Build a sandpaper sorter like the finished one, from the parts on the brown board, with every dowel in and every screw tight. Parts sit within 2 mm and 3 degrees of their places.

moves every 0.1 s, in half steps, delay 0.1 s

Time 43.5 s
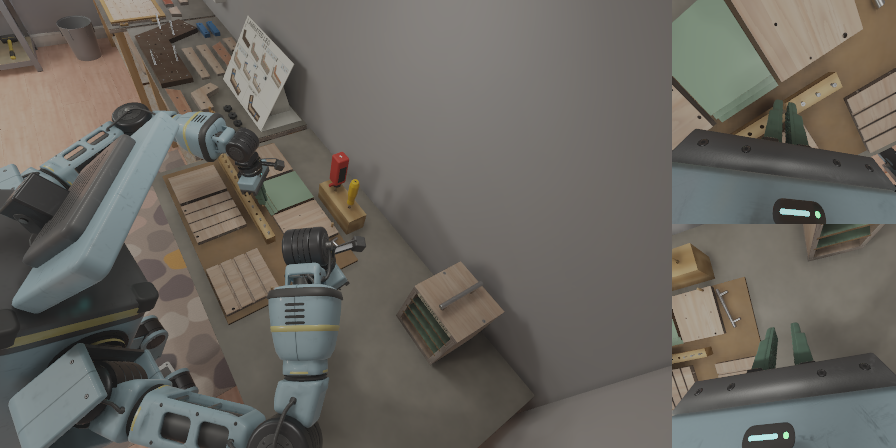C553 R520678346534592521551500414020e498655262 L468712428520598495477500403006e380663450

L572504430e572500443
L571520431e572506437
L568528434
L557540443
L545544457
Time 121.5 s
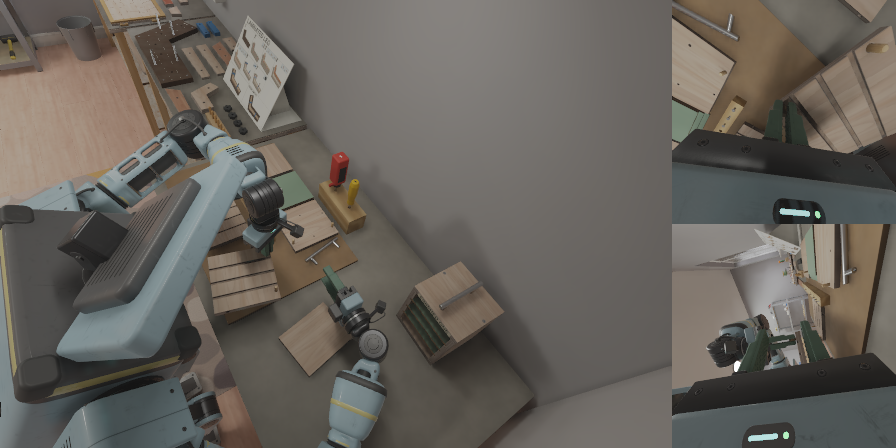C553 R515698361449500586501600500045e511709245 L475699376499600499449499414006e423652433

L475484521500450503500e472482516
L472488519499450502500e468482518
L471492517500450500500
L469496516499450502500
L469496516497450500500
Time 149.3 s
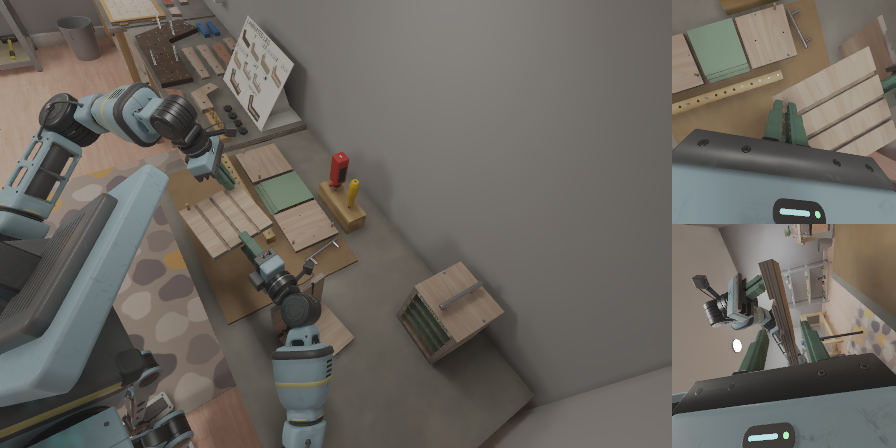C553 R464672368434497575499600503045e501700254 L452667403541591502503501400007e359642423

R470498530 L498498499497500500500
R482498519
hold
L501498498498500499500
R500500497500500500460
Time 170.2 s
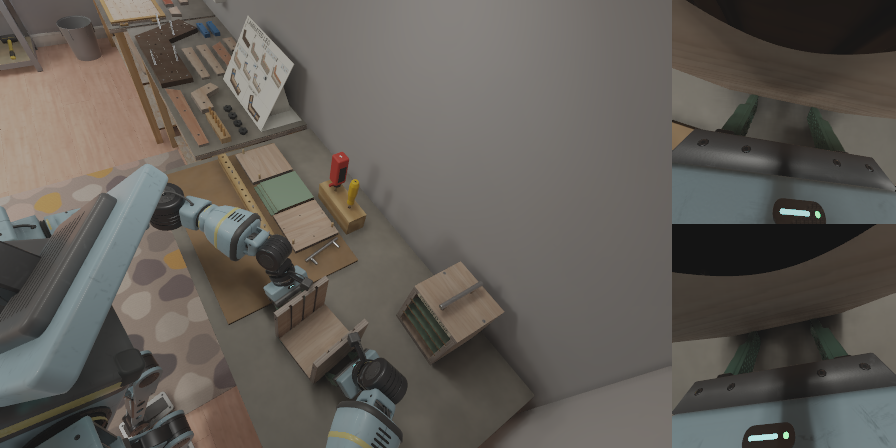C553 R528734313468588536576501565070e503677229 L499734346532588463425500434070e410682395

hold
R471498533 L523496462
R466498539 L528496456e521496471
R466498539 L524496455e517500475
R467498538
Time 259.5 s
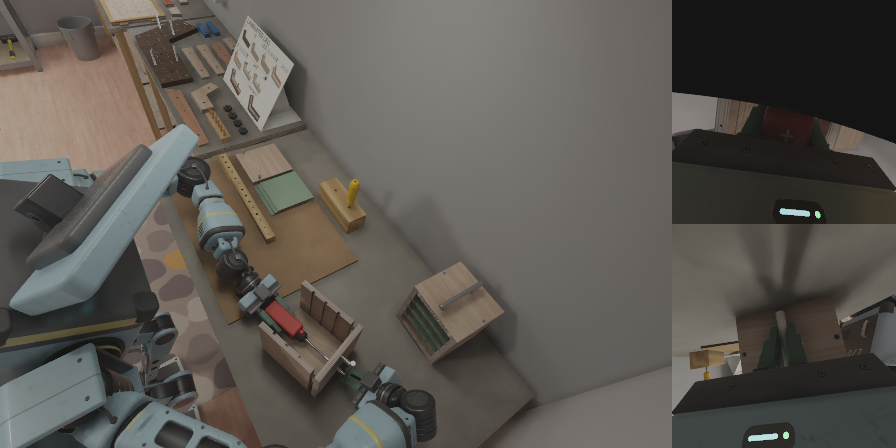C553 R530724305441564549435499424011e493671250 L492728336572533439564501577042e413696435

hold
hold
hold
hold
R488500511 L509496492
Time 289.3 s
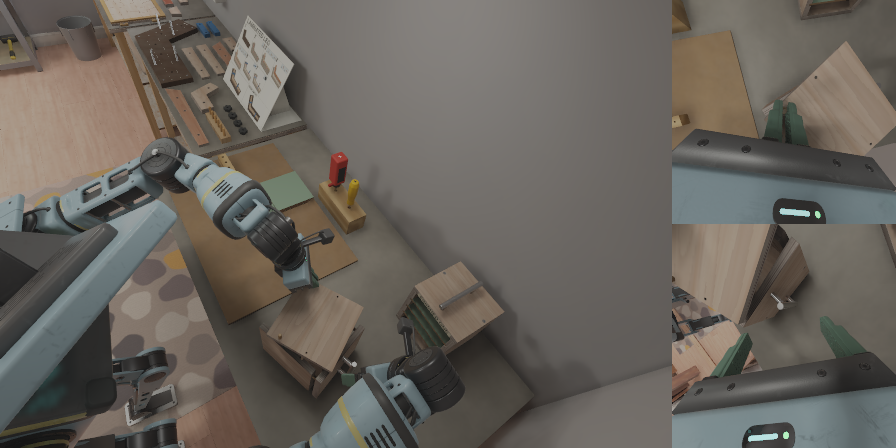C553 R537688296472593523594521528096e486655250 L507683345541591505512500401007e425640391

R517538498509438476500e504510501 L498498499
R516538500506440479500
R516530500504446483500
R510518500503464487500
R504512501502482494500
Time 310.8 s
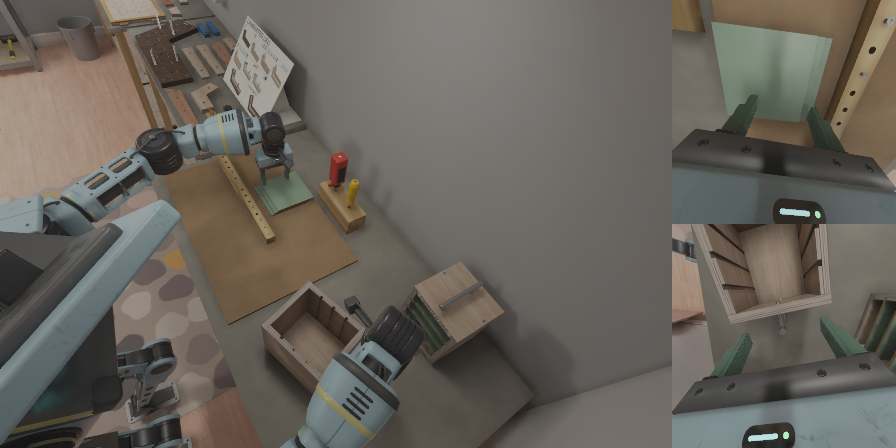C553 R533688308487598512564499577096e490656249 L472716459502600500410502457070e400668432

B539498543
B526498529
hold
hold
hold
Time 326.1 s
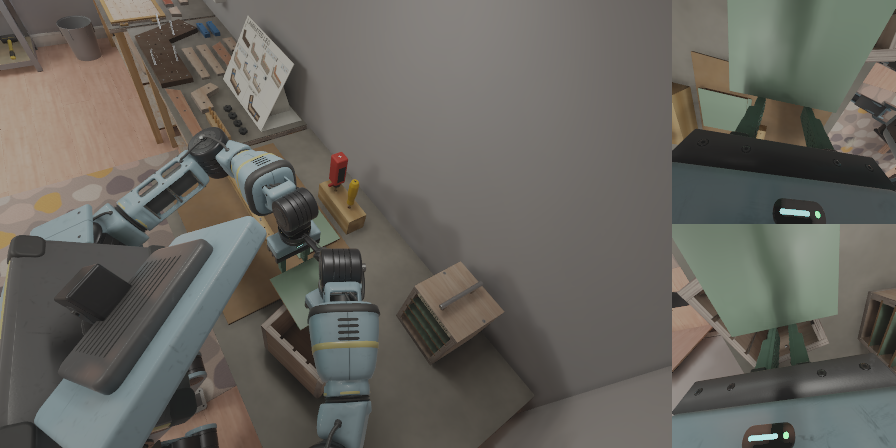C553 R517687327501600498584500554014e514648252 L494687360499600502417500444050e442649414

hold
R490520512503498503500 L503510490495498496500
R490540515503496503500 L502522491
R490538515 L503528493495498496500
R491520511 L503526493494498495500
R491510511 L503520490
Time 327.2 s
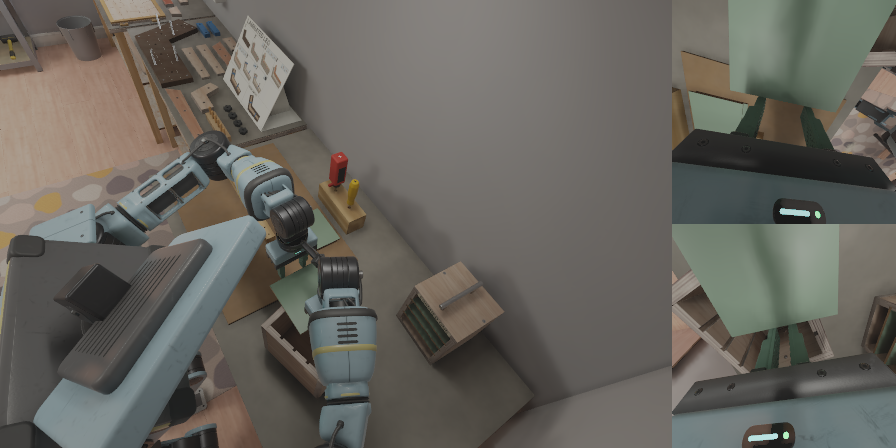C553 R518695327501600498583500556014e515652252 L493695360501600500418501443050e441654416

L494496511
R503496497 L491492511
R500478500 L495476506
R500458500 L497458503
R500448500e489468507 L500448500e498470490
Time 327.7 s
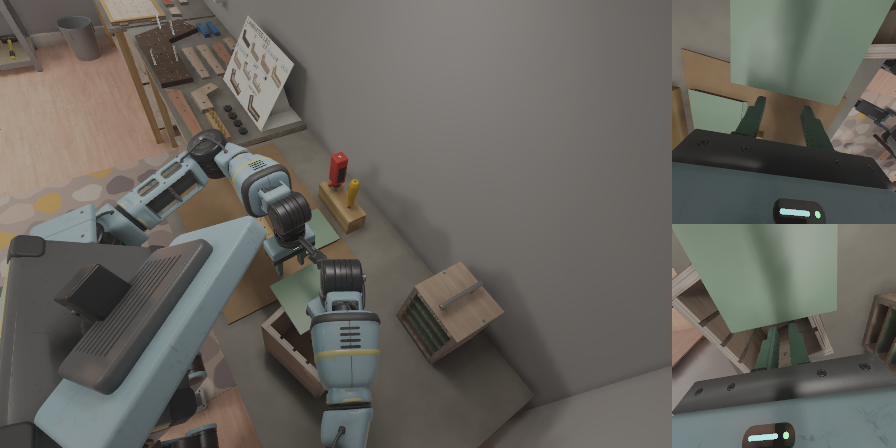C553 R518693326500600499583501556014e515651251 L492693361502600499418501443050e439654418

R500452500 L498452499496498502484e496472492
R500470500 L492470501481486505500
L485490503461472507500
L483504505451466509500
L484508500450464511500
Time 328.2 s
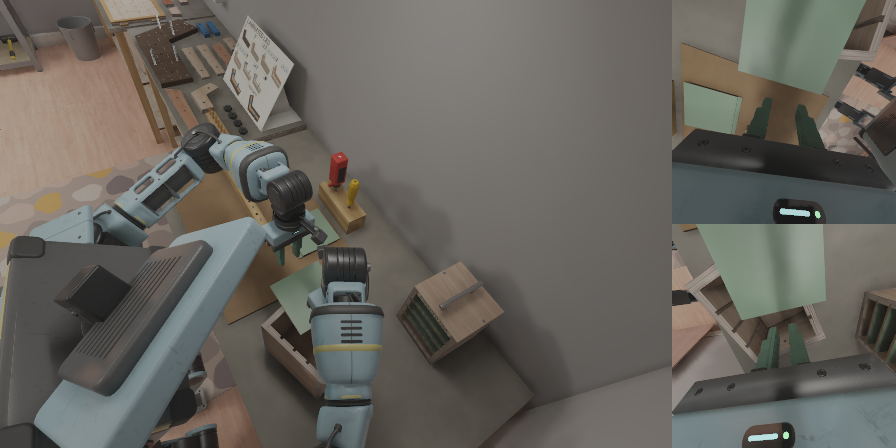C553 R518683326500600499583501556014e513646251 L490683362499598479427485433034e433655423

L488510498451464509500
L493512497450466508500
L495516496450466508500e444552537
L495516496451464509500e440546533
L498514496451466509500
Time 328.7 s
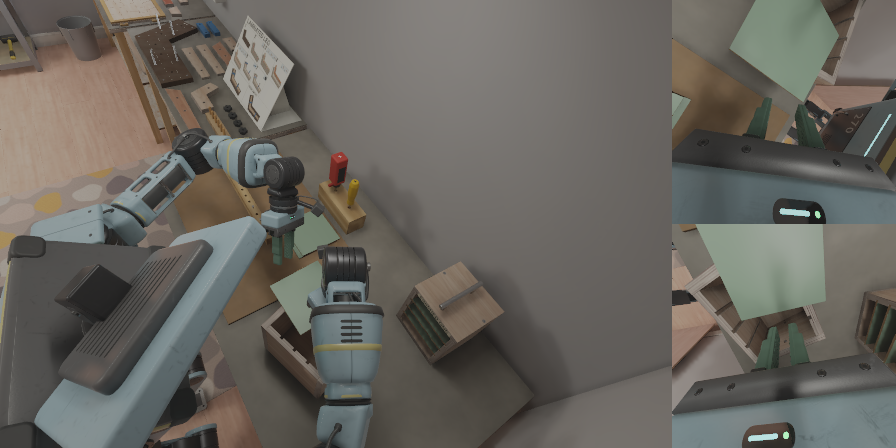C553 R518683326500600499583500556014e513646251 L487687361505578438454446429034e419669433

L500514497450466508500
L501514498450466508500
L501514498451466509500
L501512498451464509500
L502514501451464509500
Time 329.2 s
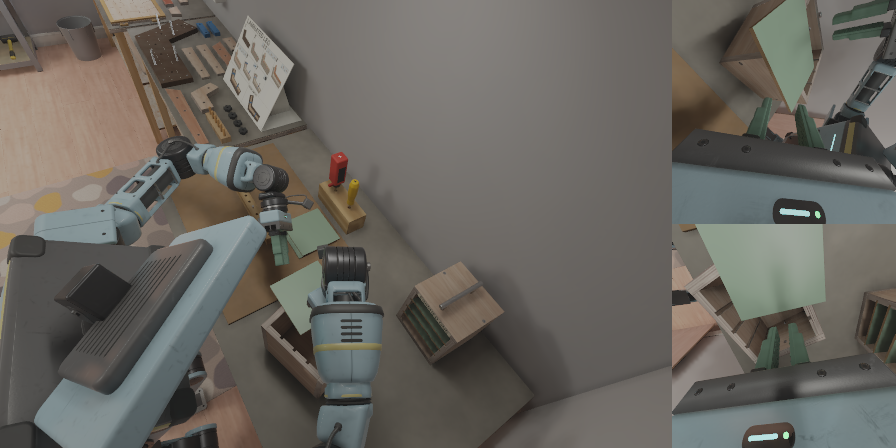C553 R518684326500600499583501556014e513646251 L487690360522547415478417448034e406680438

L503512503450466508500
L505512504450466508500
L503512505455468508500
L502512504461472507500e458548492
L502508504473480504500e471540492
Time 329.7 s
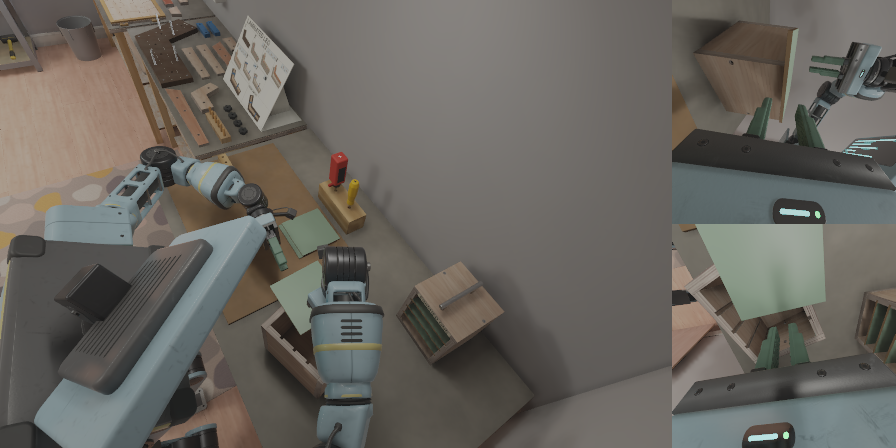C553 R518684326500600499583501556014e513646251 L488693361548510413497401487034e390691439

L500504503485490503500e485526493
L502500501494496501500
hold
hold
hold
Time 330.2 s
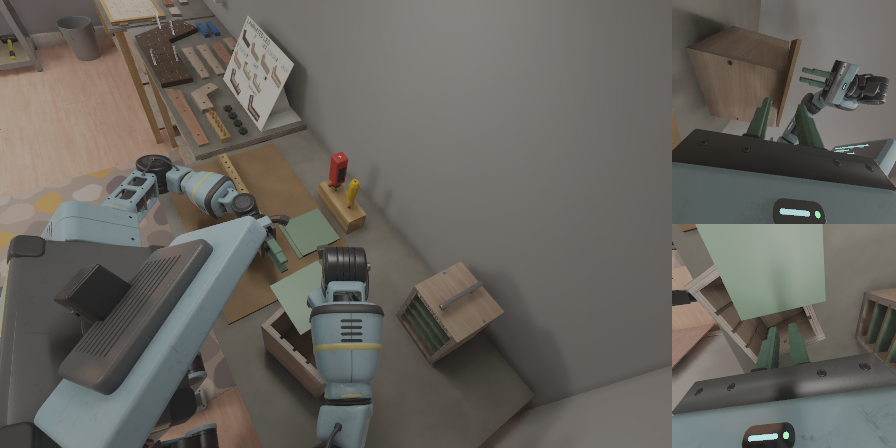C553 R518684326500600499583500556014e513646251 L488694362557500418500400500034e386697437

hold
L507500488
L516500474e525520495
L520500472e528528491
L517500475e526526490
L516498477
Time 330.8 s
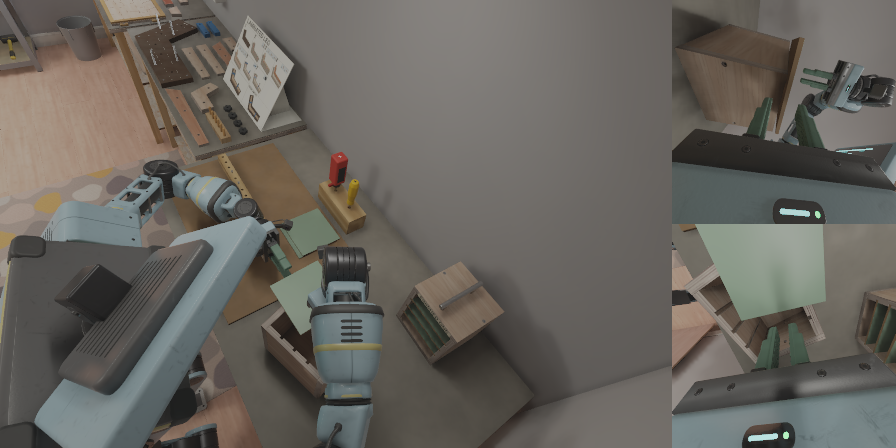C553 R518684326500600499583501556014e513646251 L492694357557500418500400500034e390701436

L516500477
L516500477
L515500479e523512493
L510500488e515510494
hold
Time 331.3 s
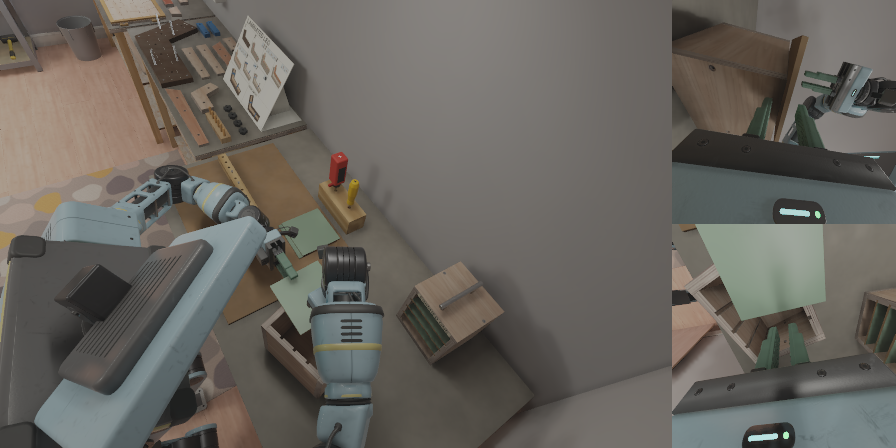C553 R518684326500600499583501556014e513646252 L496694351557500418500400500034e397704434

hold
L499500502500500500466
hold
hold
hold
hold
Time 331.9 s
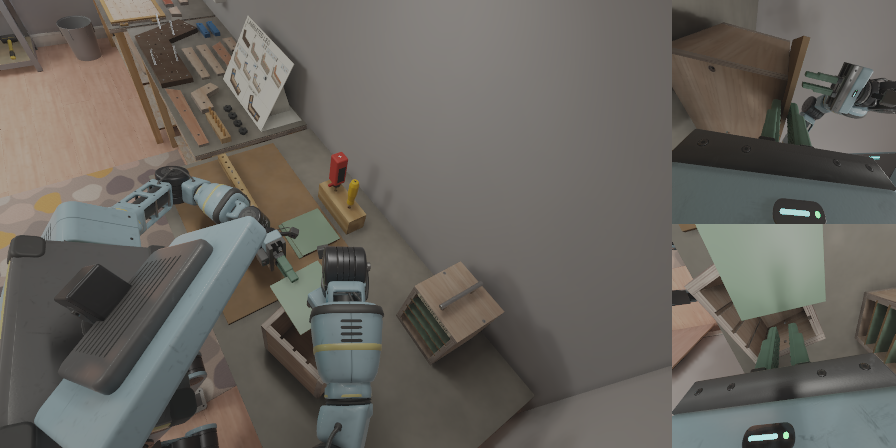C553 R518684326500600499583501556014e513646251 L496694351557500418500400500006e398704434

hold
hold
hold
L500488500
L500478500
L500472500
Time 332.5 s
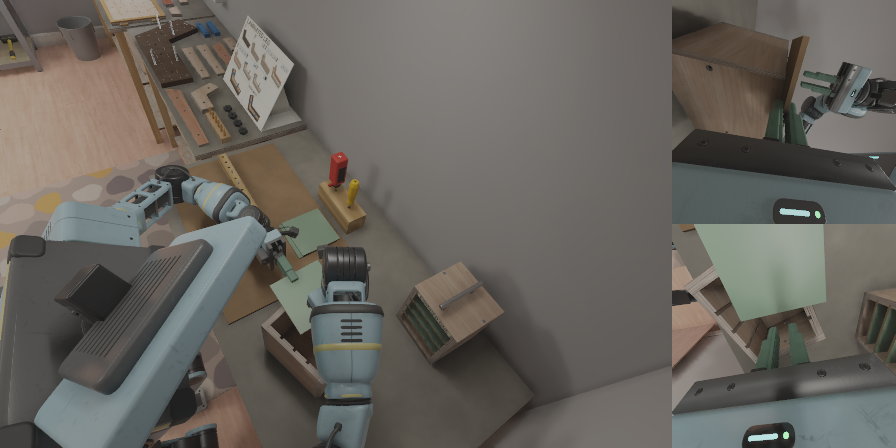C553 R518684326500600499583501556014e513646251 L496693351557500418500400500005e398704434

R501500498 L500470497502500501500
R514502496 L501468496511498509500
R528506491502500501500 L502466494519496518500e520416516
R536508488503500503500 L503462493525496523500e523414513
R541510487505500504500 L503458493530496527500e532410505
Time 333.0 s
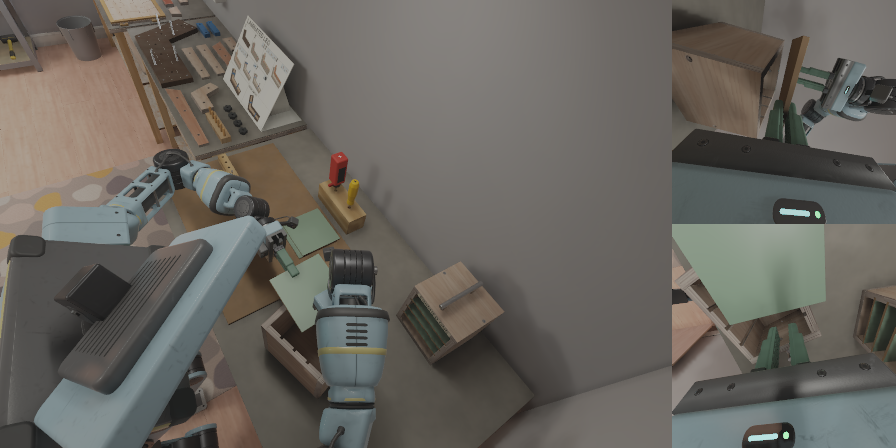C553 R522684325499600500583501556014e514647251 L496684350557514419510401490005e401691438

R545510485506500502500 L503454493533494529500
R545508485506500502500 L502452494533492532500
R545508485506500502500 L501450493533492532500
R545510485 L502450494534494530500
R545510485503500503500 L502452491533494529500
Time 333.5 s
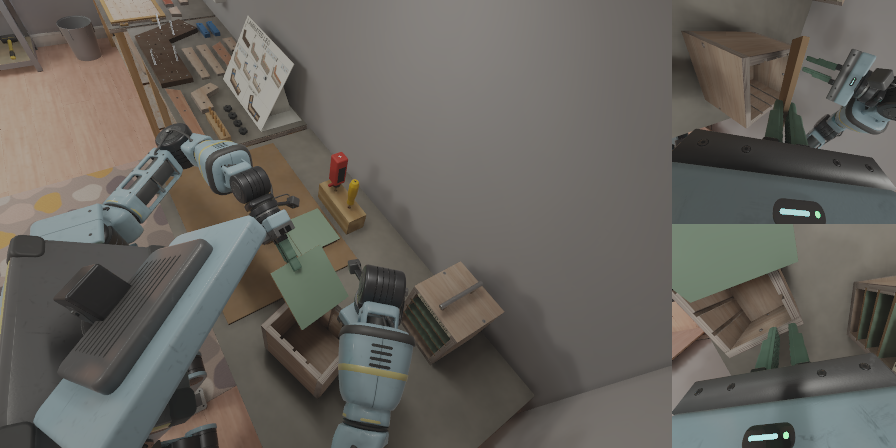C553 R535687320497600505583500556014e516651246 L497671348550558435540418459005e415662434

R545510485505500504500 L500452487533494529500
R545508485506500502500 L502454481534494530500e557408443
R545508485506500502500 L503460474534494530500
R545508485506500502500 L505470465534494530500
R547510487 L507486459534494530500
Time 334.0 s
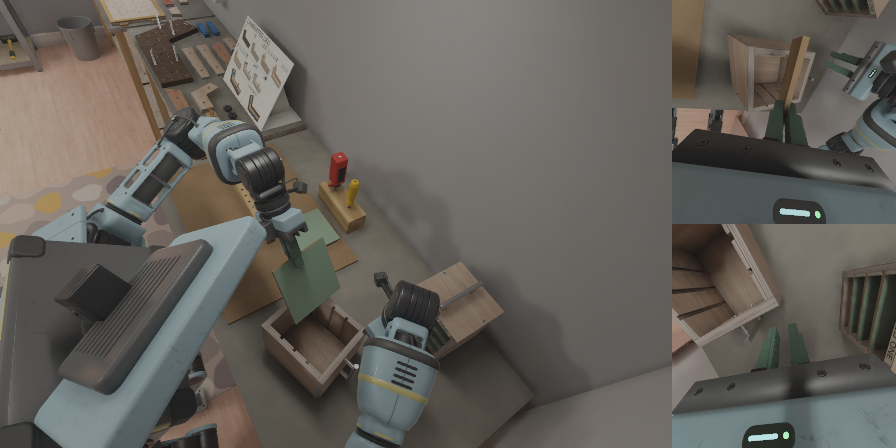C553 R548690316494599509583500556014e517655245 L497660342532587462563450440005e431639417

R547510487504500501500 L509496454534494530500e574460405
R545510485506500502500 L508502452533494529500e571470400
R545508485 L508506455531496528500e556466396
R541508487503500503500 L506510461530496527500
R533506491503500503500 L504512470524496522500
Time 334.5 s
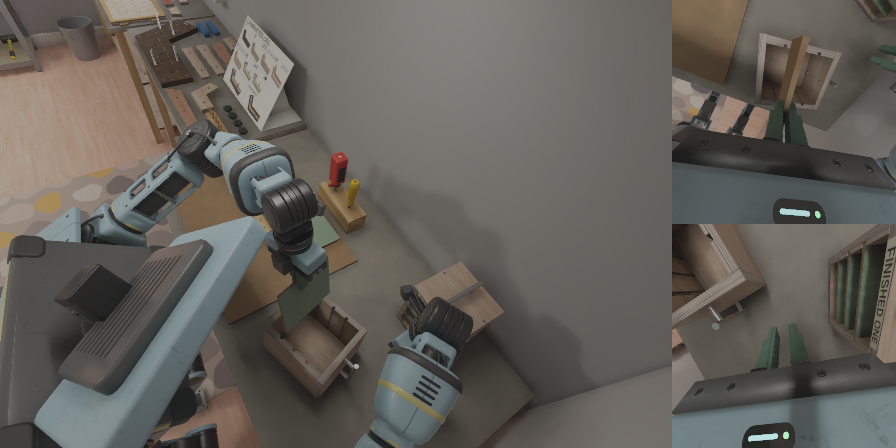C553 R559692312492599513583500556014e517657246 L499660331509599490574487434005e445630396

R521504494 L504508483514496511500
R510502498 L502502491506498505500
L498500499
hold
hold
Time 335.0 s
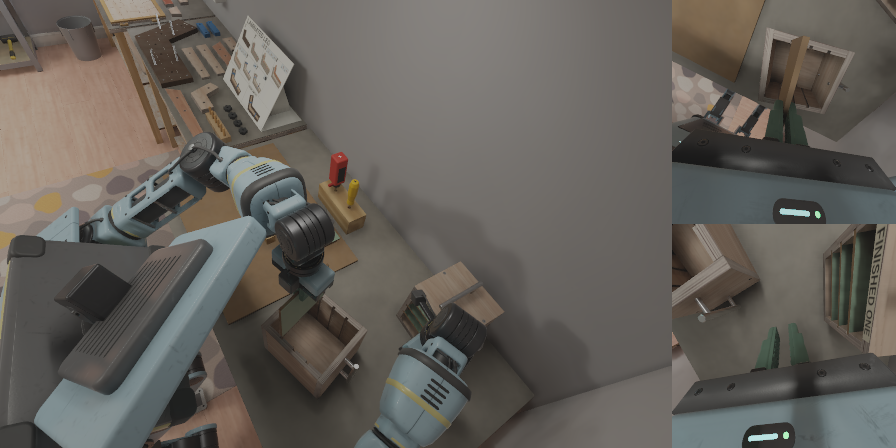C553 R563693311491599514583500556014e517658249 L499662327500600500576500435005e450628383

hold
hold
L498502496504500498500
L498506493507500495500
L496508492507500495500
L495508493507500495500
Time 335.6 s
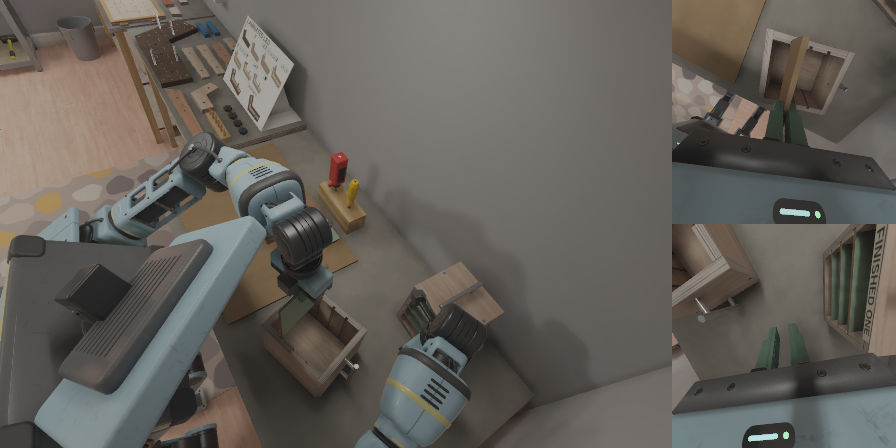C553 R563693311491599514583500556014e517658248 L499663327502600502576500435005e450628383

L497510495
L498510499503500500500
L500512500
L500514500
hold
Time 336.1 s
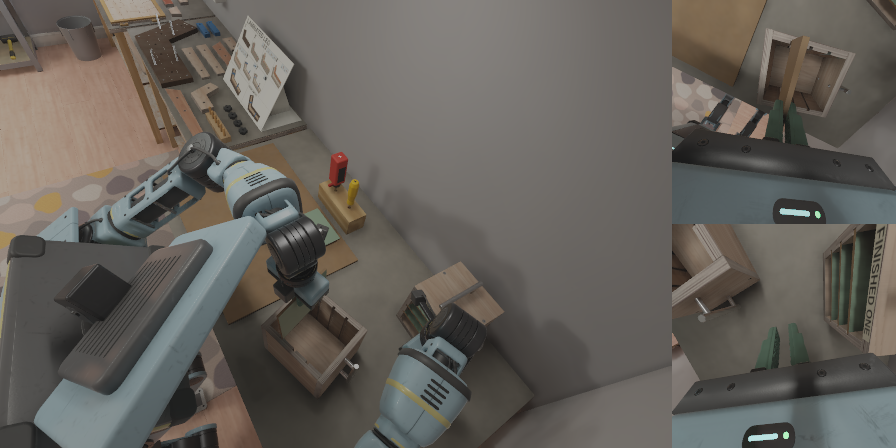C553 R563693311491599514583500556014e517658248 L499665326504600505576500435005e450628383

hold
L500506500
L498500499
L500500497
L501500498
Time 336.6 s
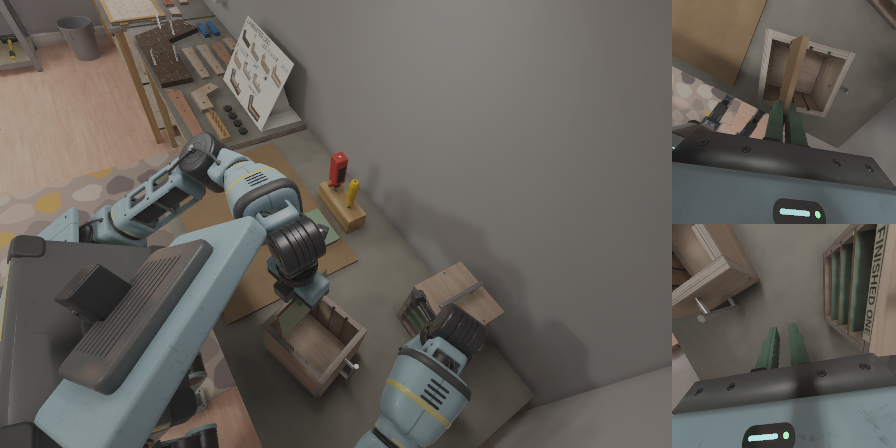C553 R563693311491599514583500556014e517658248 L499665326504600505576500435005e450628382

L504500498
hold
L500500500
L497500503
L496500505
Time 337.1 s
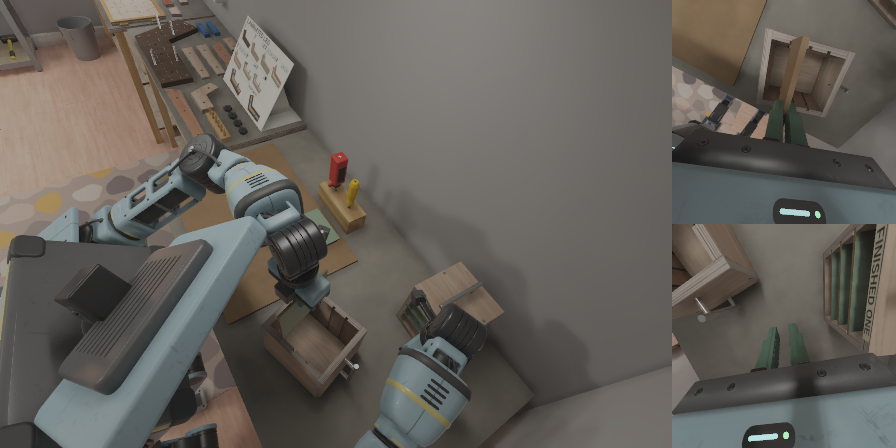C553 R563693311491599514583500556014e517658248 L499665326504600505576501435005e450628382

L495500503
L496500502
hold
hold
L501502498
hold
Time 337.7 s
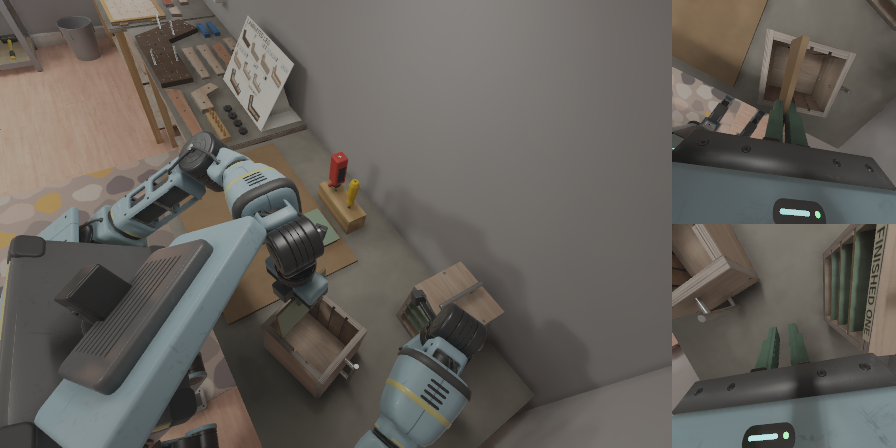C553 R563693311491599514583500556014e517658248 L498665326504600505576500435005e450628383

L501504498
hold
hold
hold
L498502496
L495506493
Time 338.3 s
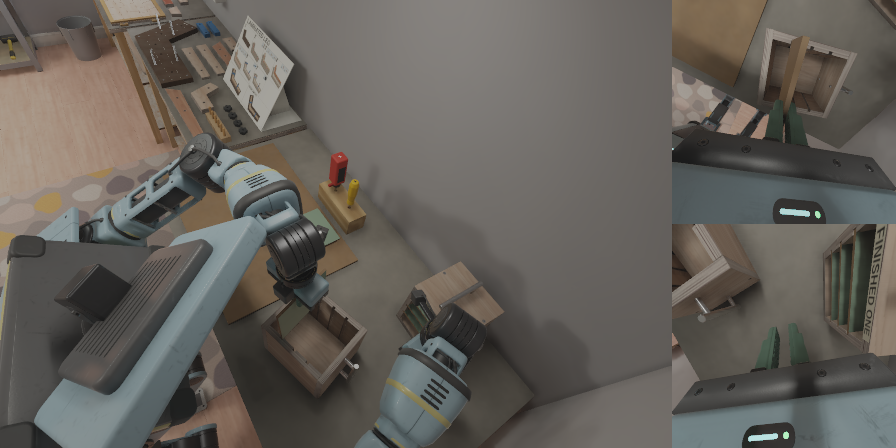C553 R563693311491599514583500556014e517658248 L498665326504600506576501435005e450628383

L498508496499500502500
L502508501495500503500
L503508503493500505500
L503508503493500505500
hold
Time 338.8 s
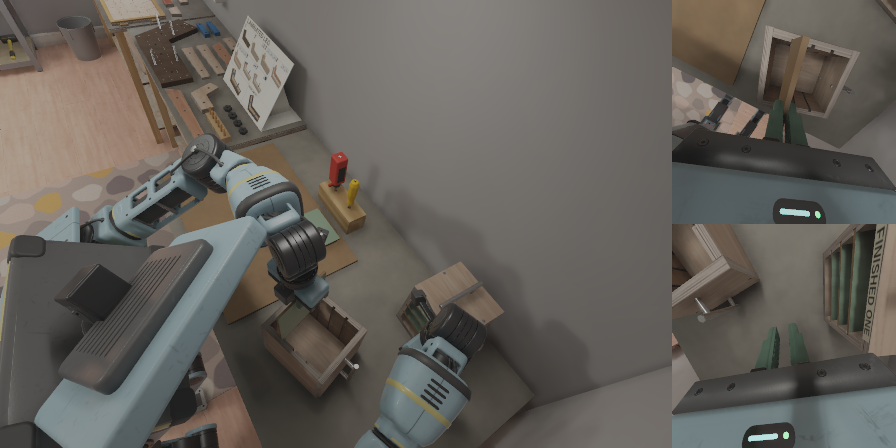C553 R563693311491599514583500556014e517658248 L499667326503600504576501435005e451629383

hold
L498500499
hold
hold
L500508503497500503500
L503518505496500505500
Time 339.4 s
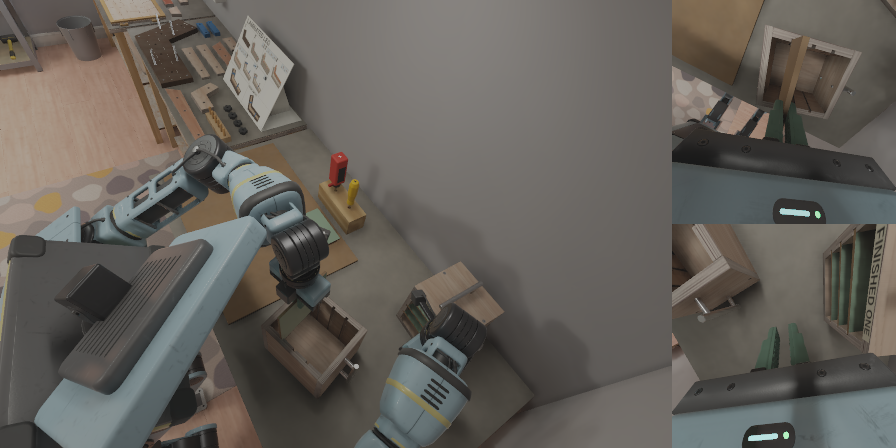C553 R563693311491599514583500556014e517658248 L499669326501600503576501435005e451631384

L503532505496500505500
L502544504e504516514
L500550503e504516514
L500552500e506520512
L500554500e507522511
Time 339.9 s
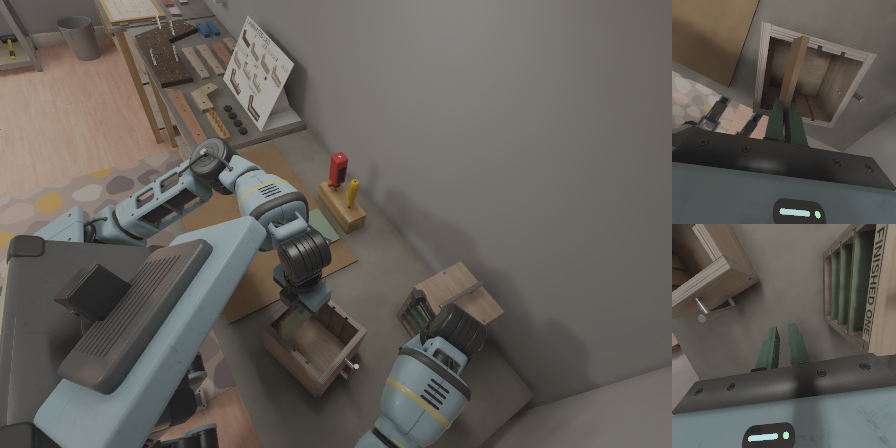C553 R563693311491599514583500556014e517657248 L499679327499600501576501435005e453635387

L500554500e507522511
L500554500e507524511
L500554500e508524509
L500554500e508526509
L500550500e507522508
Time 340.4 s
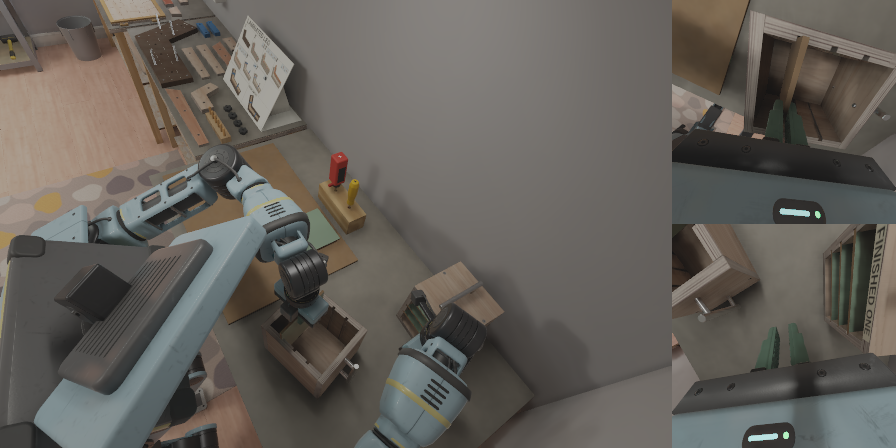C553 R563693311491599514583500556014e517658248 L499694327499600501576501435005e455641390

L500538500e505516504
L500524500e503510503
L500518500e502510504
L500516500e502506501
L500514500
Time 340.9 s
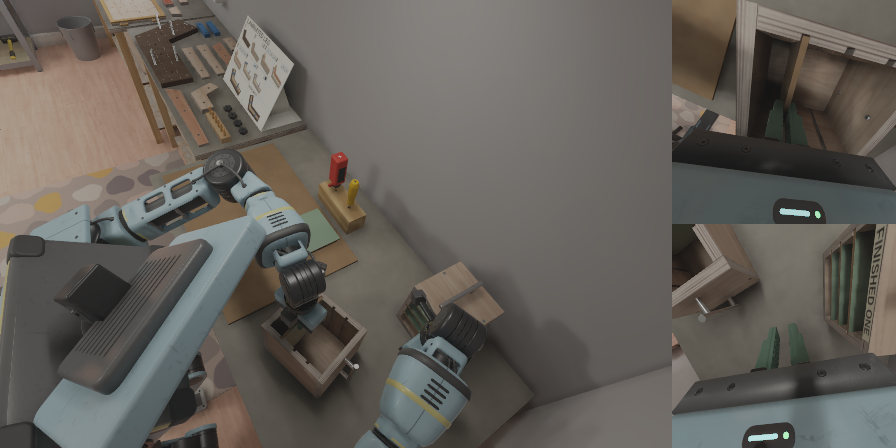C553 R563693311491599514583500556014e517657248 L499702327499600500576501435005e456645391

hold
hold
L500508500500500500517
L500502500
L500500500
L500492500
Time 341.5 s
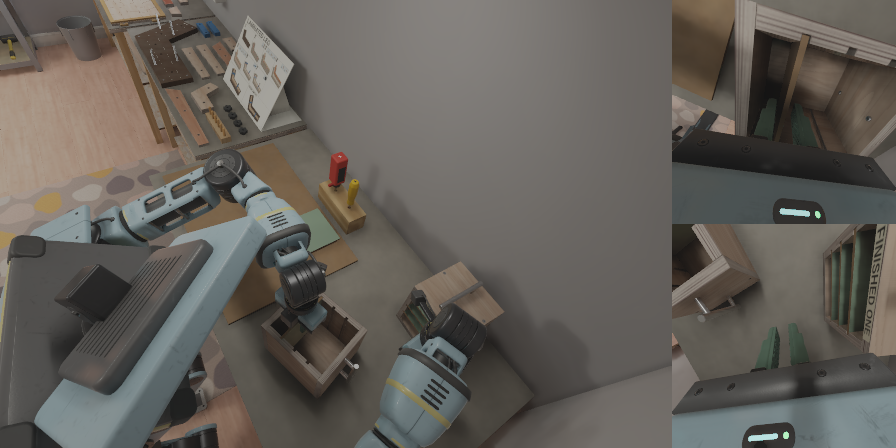C553 R563693311491599514583500556014e517658248 L499702327499600500576501435022e456646391

L499474502
L500456500
L500448500
R497500503 L499452504500504500528
R485496516498504499500 L506460528500522500500
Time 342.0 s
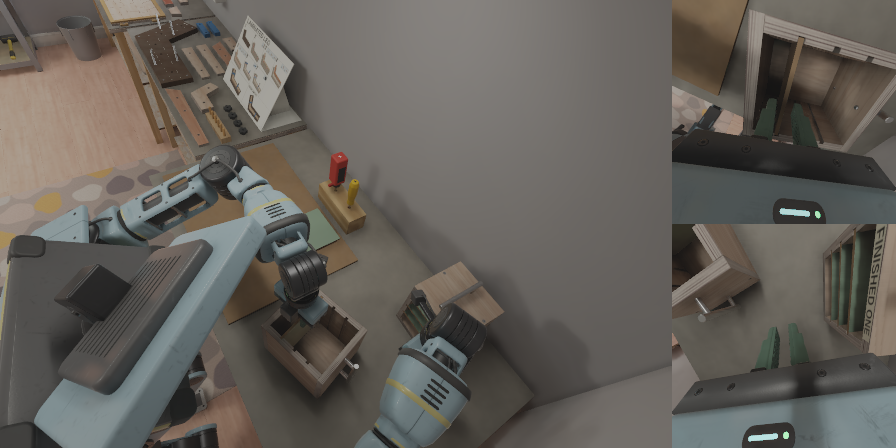C553 R563693311491599514583500556014e517658248 L499693327499600500576500434023e455642391

R471490533497506497500e495486509 L509472556502542501500e483498530
R464488541497504497500e495482516 L510478570500550500500e481504539
R463488539496504499500 L510482570500552500500e481510539
R464490538496506499500 L512490571500554500500e481514539
R464490538495506496500 L512492571500554500500
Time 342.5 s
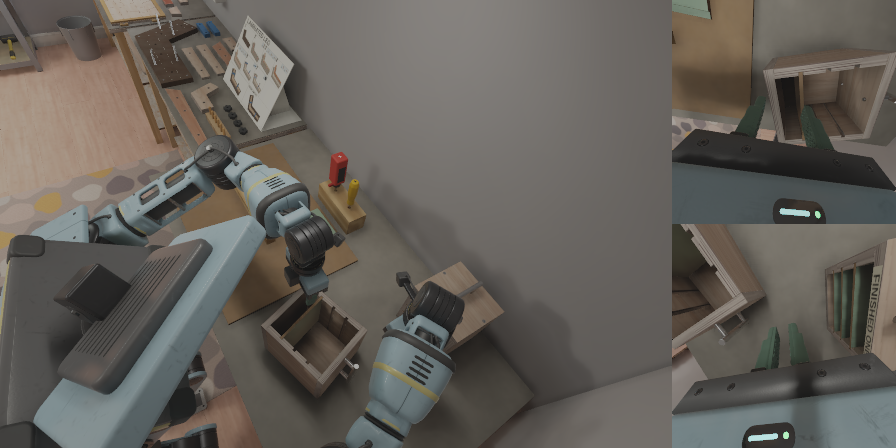C553 R555690320493599511585500552014e516655252 L502686343500600500543501410050e451642398

R463490539495504496500 L509494572500554500500
R463492539497504497500 L511498573502554501500
R464494541496506499500 L512504571502554501500
R466496539496506499500 L512510571500554500500
R463496539497504497500 L510520567500554500500e480518530
